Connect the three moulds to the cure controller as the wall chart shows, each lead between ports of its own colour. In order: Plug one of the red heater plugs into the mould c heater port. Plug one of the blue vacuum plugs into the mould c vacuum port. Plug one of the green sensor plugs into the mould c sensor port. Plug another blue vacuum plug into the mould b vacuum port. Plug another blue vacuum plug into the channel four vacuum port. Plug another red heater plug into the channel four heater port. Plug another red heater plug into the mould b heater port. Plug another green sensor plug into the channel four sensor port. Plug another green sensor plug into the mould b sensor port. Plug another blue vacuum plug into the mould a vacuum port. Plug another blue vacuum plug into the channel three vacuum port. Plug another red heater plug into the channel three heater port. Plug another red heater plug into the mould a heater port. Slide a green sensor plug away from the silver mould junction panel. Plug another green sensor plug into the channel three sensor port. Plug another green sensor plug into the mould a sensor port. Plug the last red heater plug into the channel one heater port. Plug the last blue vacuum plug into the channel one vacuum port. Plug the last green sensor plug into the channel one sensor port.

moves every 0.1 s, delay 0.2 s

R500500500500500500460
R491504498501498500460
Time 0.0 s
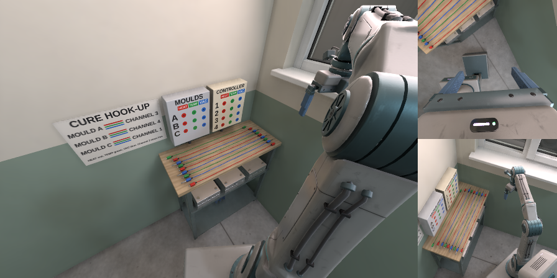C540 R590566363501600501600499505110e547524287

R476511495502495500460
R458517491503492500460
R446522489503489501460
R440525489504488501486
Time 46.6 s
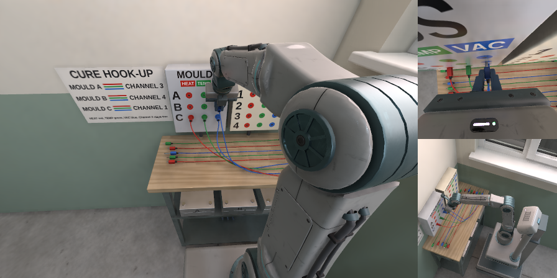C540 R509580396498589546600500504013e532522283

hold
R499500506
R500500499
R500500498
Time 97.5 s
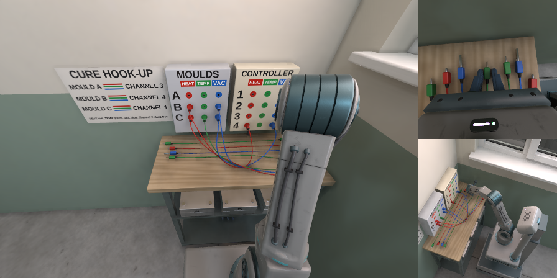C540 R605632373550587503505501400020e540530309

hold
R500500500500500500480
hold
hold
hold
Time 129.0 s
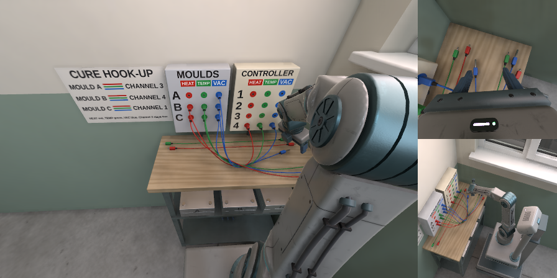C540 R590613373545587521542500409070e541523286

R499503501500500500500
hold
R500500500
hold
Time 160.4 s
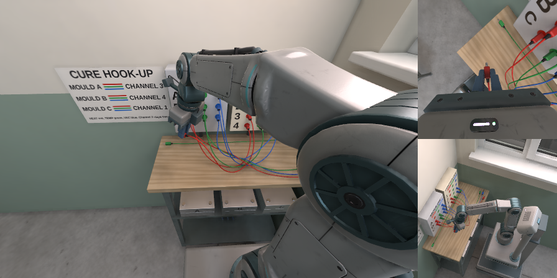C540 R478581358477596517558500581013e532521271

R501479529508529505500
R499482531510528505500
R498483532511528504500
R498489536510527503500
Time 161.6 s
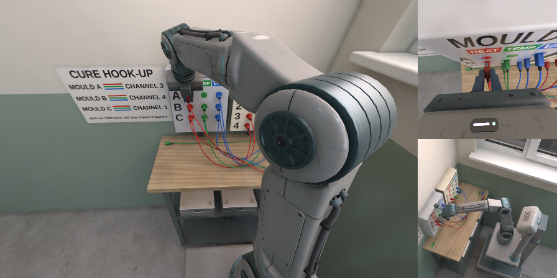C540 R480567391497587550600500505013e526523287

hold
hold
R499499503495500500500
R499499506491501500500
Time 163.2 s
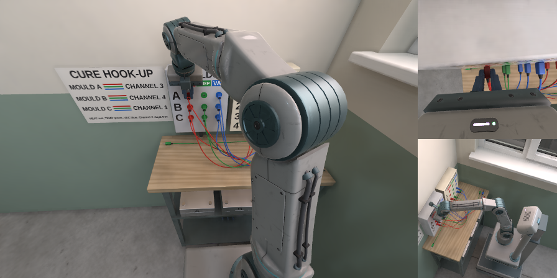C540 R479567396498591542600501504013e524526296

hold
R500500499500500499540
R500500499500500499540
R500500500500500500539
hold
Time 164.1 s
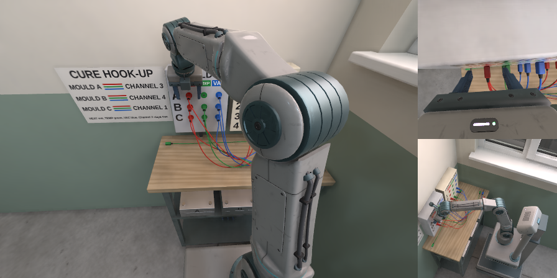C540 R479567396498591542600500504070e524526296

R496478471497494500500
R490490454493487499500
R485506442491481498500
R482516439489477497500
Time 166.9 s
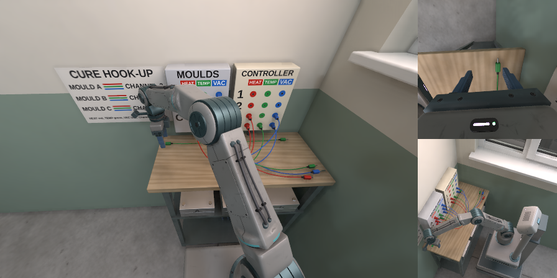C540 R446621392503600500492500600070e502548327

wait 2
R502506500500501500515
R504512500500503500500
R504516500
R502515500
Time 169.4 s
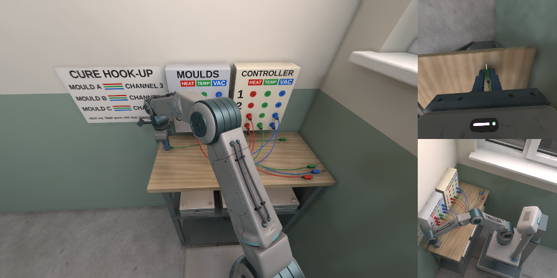C540 R448633392503600500495500600013e503549328

R508491472
R511493462
R513496456
R514497453
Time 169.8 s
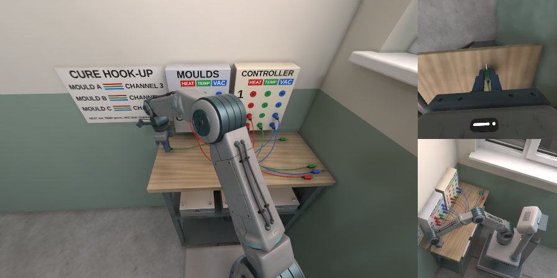C540 R450631386503600501495500600013e505545324

R514499452
R514500452
R513501454
R512503459
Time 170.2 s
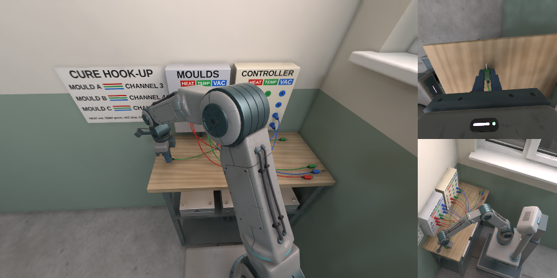C540 R456630365503600501495499600013e512532308

R510505466
R508507475
R505506484
hold
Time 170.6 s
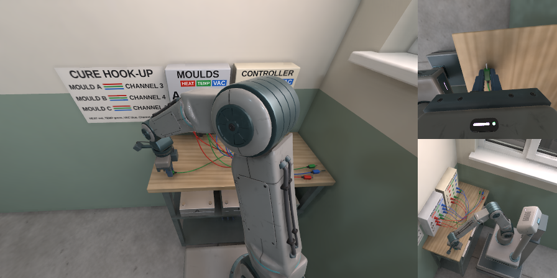C540 R460631351503600501495499600013e515528300

hold
hold
hold
R500500500500500500527
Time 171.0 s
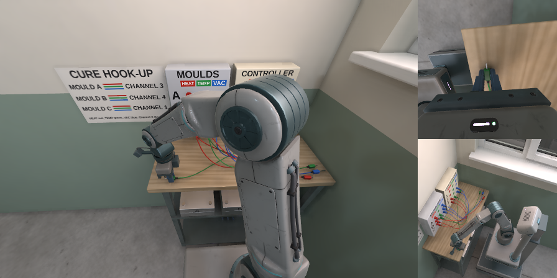C540 R461633347503600500495500600013e516528298

hold
hold
hold
R500491500500501500500
R501476500500502500500
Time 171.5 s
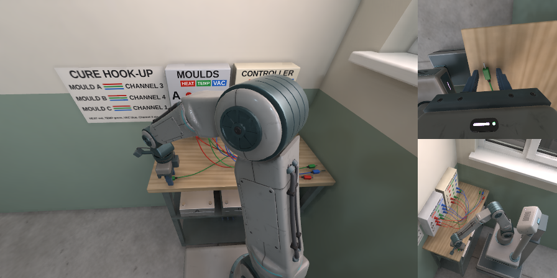C540 R461633347503600500495500600040e516528298

R508460500500507501500
R519451501500516503500
R529449502500524505500
R535449502501528506500
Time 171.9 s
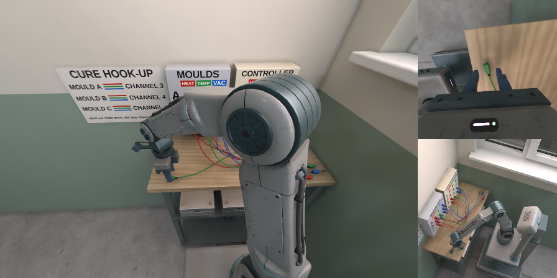C540 R462624347503600500499500600040e519526294

R537451503502529506500
R537452502502530506500
R537452502503530505500
R537452502503530505500
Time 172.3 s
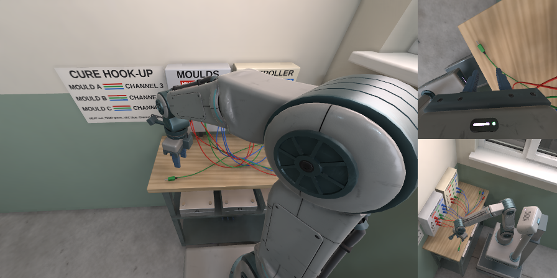C540 R477601348494600503539500592040e530521274

R537452502504530504500
R537453503504530504500
R539459504504530503500
R543468505504530502500
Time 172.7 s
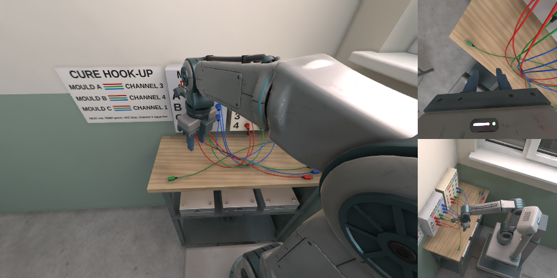C540 R490584348490599510570500571040e534521263

R547484506503530501500
R551499507502531500500
R554512508501531500500
R556519509500531499500
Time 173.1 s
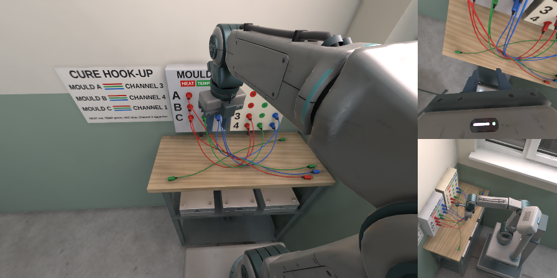C540 R510571350493598520595501531040e535522253

R557522509500530499500
R558523509500530499500
R558522509500531499500
R557522509500531499500
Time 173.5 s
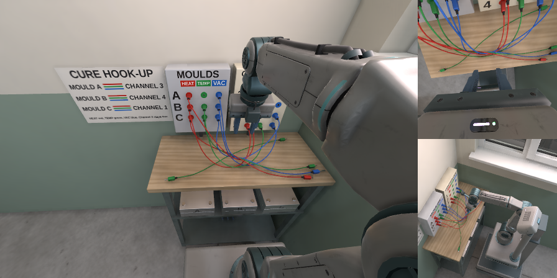C540 R530577353501598522600500493040e534522253

R557523510500530499500
R558523509500530500500
R558522509500531500500
R558522510500531499500
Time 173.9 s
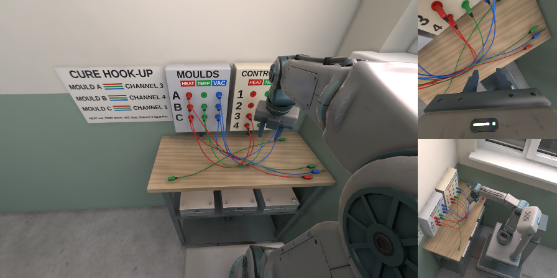C540 R556587357511598518585500448040e534521262

R557522510500531499500
R557523510500530499500
R555525510499529502500
R551531511497527508500
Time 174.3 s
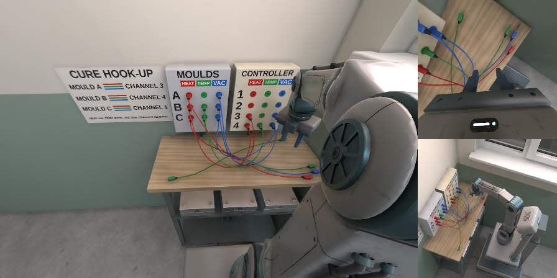C540 R580596361518598512555500416040e538521276

R541537513495523515500
R529540515494517522500
R517536526495511523500
R509529544497507520500
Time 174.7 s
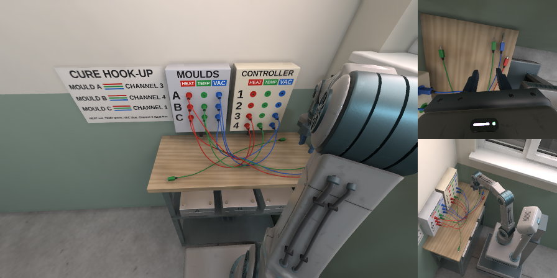C540 R598610366506600501522500402040e550527299

R502520558498504513500
R498511561
R497504555
R497501545
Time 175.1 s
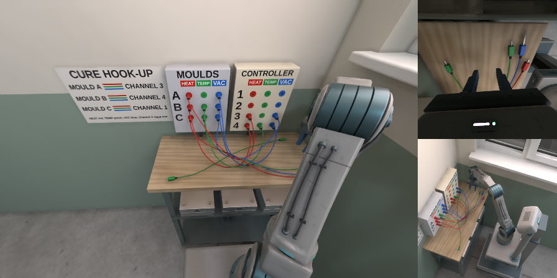C540 R602620380482598497513499401040e561538316

R498500530
R499500514
hold
hold
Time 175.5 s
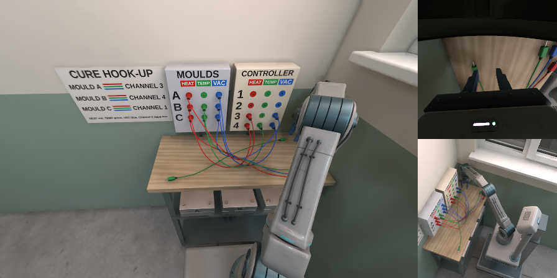C540 R601621399481598497513499401040e564549329

hold
hold
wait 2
R496506500500491500540
R492512500501483500540
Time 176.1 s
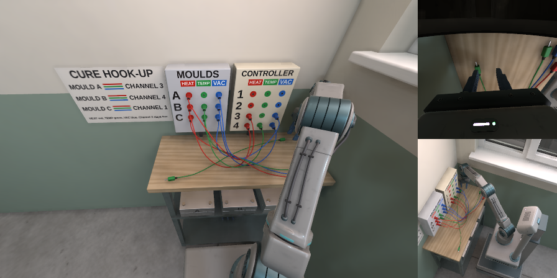C540 R601621400481598497513500401040e564549329

R493516501500486500536
R497515500500494500500
R497515499
R495515498
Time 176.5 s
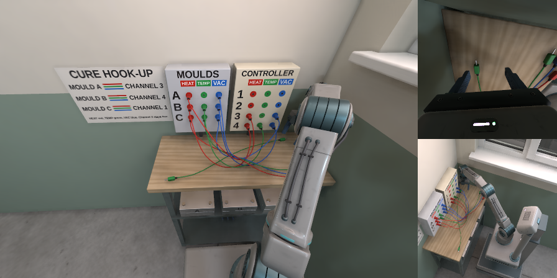C540 R599625400482598495528500404081e564550330

R495513499
R497510499
R498505499
R499502499
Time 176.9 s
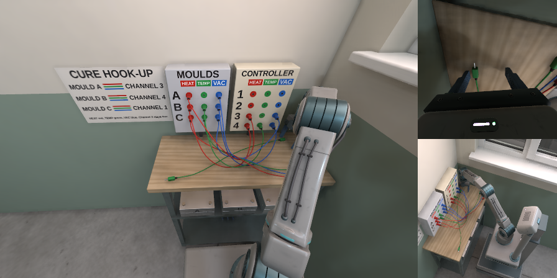C540 R598631399482598494529500404081e564550331

hold
hold
hold
hold
hold
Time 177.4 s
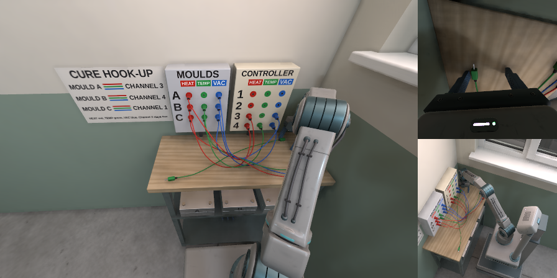C540 R597632399482598494529500404081e564550331

R500500500500500500460
R500500500500500500460
R500500500500500500460
R500500500500500500460
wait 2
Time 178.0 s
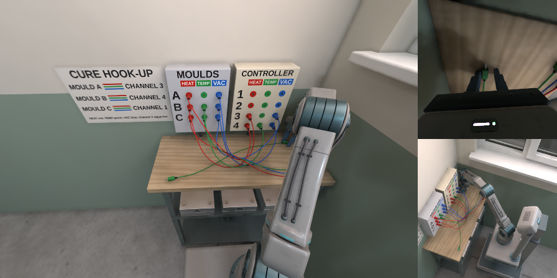C540 R597632399482598494529500404015e564550331

R500497495500501500500
R500492485500502500500
R500490472500506500500
R500492461500512500500
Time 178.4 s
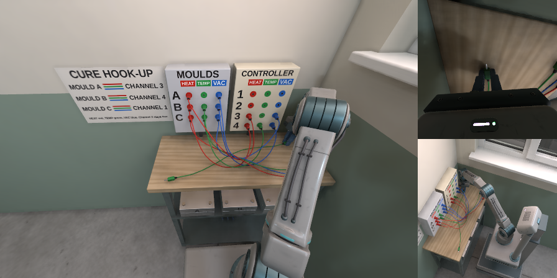C540 R597632399482598494529500404013e564550330

R499497456500515500500
R500501457500514500500
R500505465500510500500
R500508474499506500500
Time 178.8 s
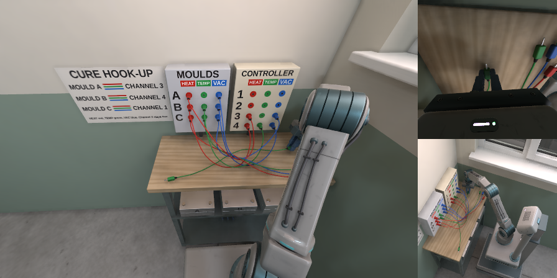C540 R597629383481598498513501401013e559538317

R500507484
hold
R500501499
hold
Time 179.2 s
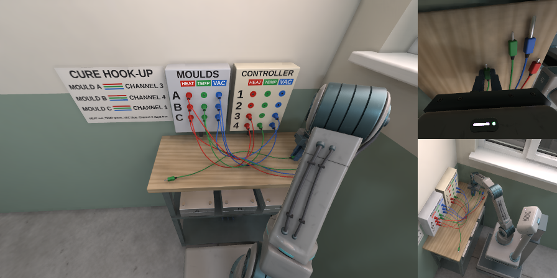C540 R597632373481598499505500400013e558536313

hold
R500500500500500500514
R500500500500500500507
hold
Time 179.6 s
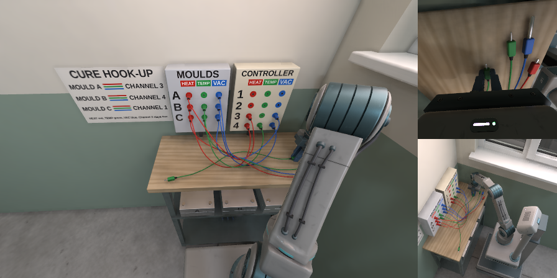C540 R597632373481598499505500400021e558536313

hold
R500500500500500499500
R501500500501500492500
R502500500501500484500
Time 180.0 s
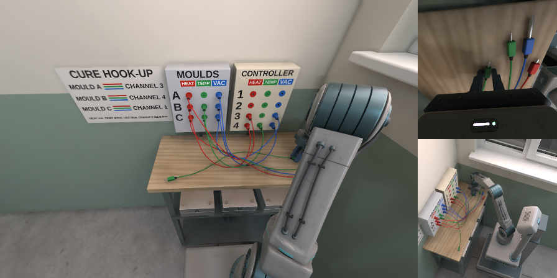C540 R597632373481598499505500400020e558536313

R502500500501500476500
R502499500501500472500
R500498500502500469500
R500497499502500469500
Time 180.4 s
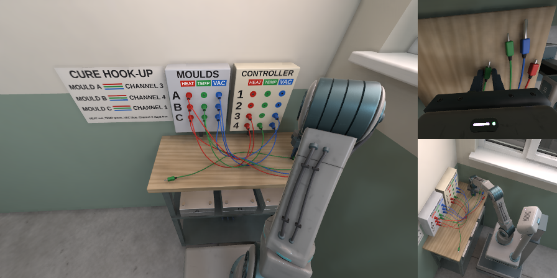C540 R598633373505600500505500400020e552533311

R500498500502500473500
R499498501501499478500
R499499500500500486500
R499500500500500494500
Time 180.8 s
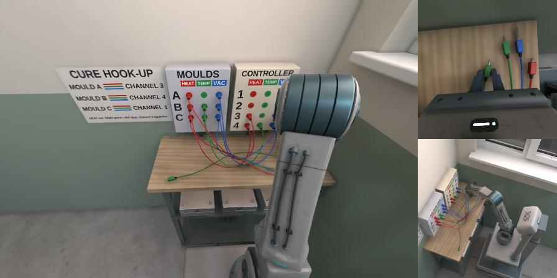C540 R598632373542591503505501400020e539530308

hold
R501500500
hold
hold
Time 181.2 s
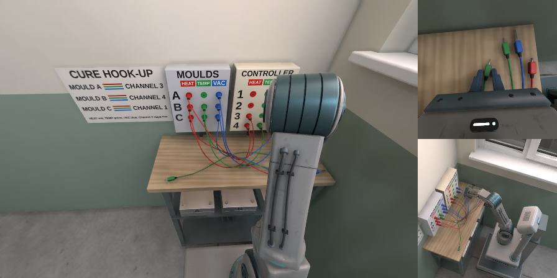C540 R597632373550587503505500400020e535530308

hold
R500500500500500500480
hold
hold
hold
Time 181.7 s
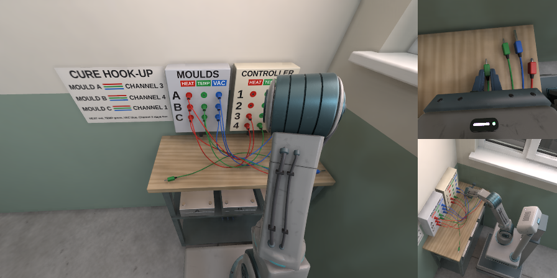C540 R598631373550587503505500400013e535530308

R499492499500499500500
R497478498500498501500
R494467496500492503500
R490466494499483506500
R487470492498476508500
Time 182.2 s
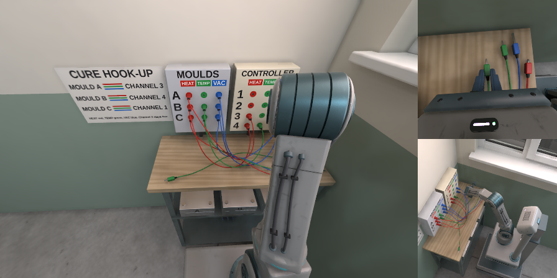C540 R596624373548587505510500400013e535527302

R487473490497473508500
R487475490497472508500
R486476490496472508500
R486476490495472508500
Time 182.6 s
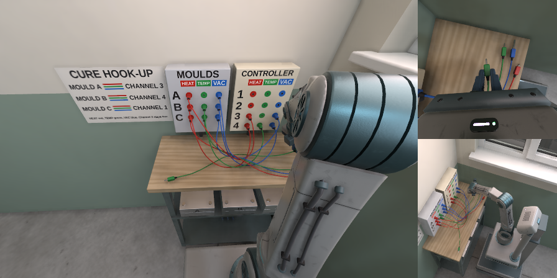C540 R592614369537591516540500408013e538523289

R486476490494472508500
R484476494495471506500
R481475501498471502500
R475475510502471499500
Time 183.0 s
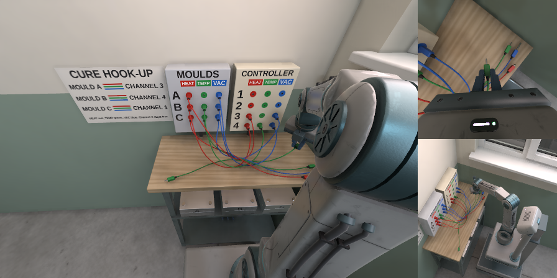C540 R585603365518596521575500434013e538521277

R471476519506472497500
R469478527510473496500
R467479532513474496500
R468484536513476497500
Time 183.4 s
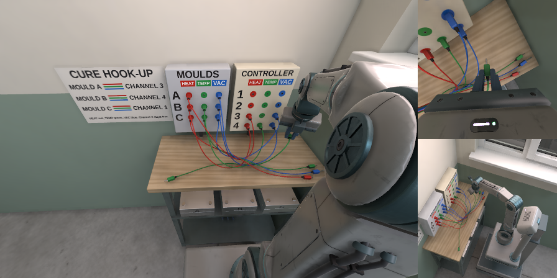C540 R576594370512594531593500464013e538521272

R470494540511478499500
R476505540507482500500
R484512533504487501500
R492511522502493500500
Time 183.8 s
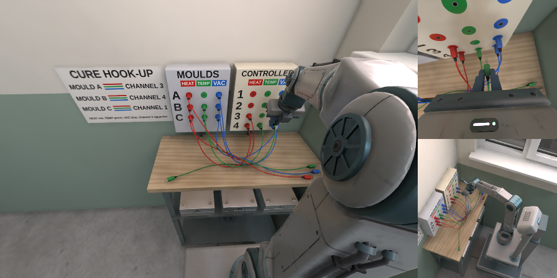C540 R563589385502588548600500496013e537521273

R497507510
hold
hold
hold
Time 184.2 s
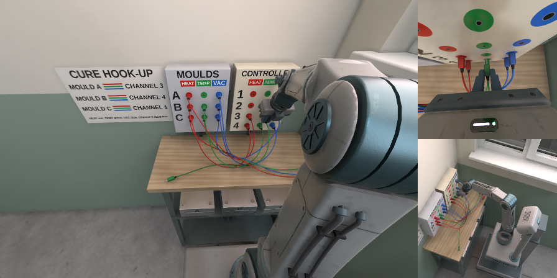C540 R560593393498587550600500505013e537522282

hold
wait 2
R500500503499500500500
R500500507498501500500
R500501512498501500500
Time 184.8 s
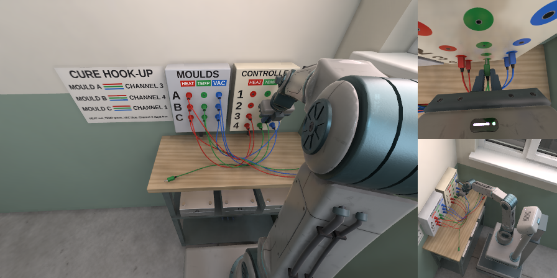C540 R560593393498587550600500505013e537522282

R499501514
R499500515
R500501518
R500501514
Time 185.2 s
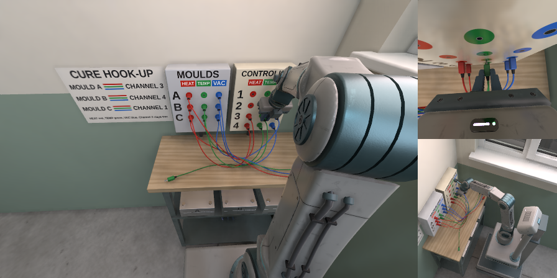C540 R560593397498588548600500504013e537523286

hold
R500501505
R501501501
R501501499
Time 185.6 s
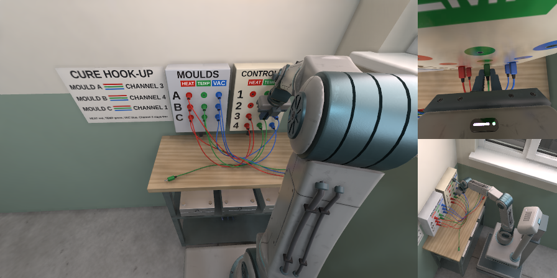C540 R560593399498588547600500504013e536523290

hold
hold
R500501500
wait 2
R500501500499500500515
hold
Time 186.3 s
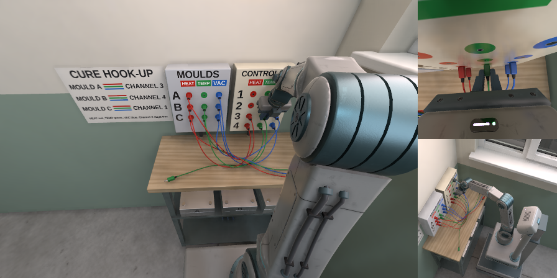C540 R560593399498587548600500504013e536523288

hold
hold
R500492495
R499479487500499500500
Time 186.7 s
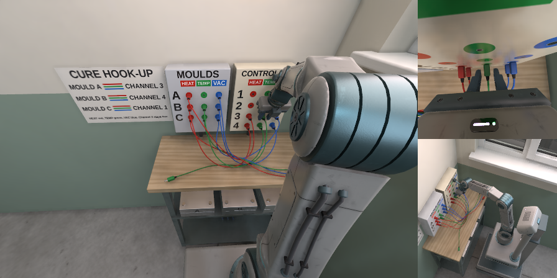C540 R560593399498588548600500504028e536523288

R490467476498493500500
R477464465493483499500
R466467459490476498500
R460471456488472497500
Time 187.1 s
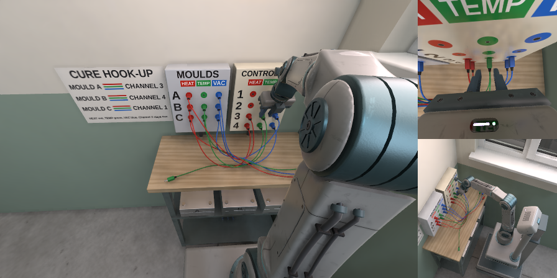C540 R557584392495589546599500510028e537522282

R457474457488470496500
R455477458489469496500
R452484461491469496500
R447494466494469496500
